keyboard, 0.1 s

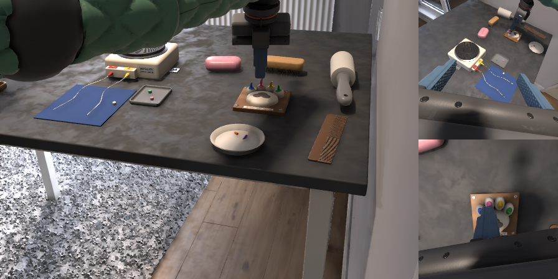R 92 384 926, 2 99 17, 100 0 -10, 0. L -374 174 973, 81 56 17, 15 8 -99, 110. Camera 444, -2 51 86, 100 4 0

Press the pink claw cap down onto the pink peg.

R> f2 w2
